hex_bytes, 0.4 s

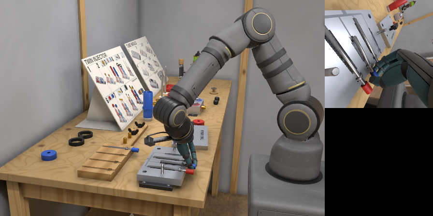R 89 439 902, 31 95 -7, 20 0 98, 10, tips 13 27 104, 20 50 105, 6 49 106. Base. Camera 476, 0 29 96, 100 -2 0

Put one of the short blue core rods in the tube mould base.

800800800800800800C9C8027DD80480383C80680283A806800800800
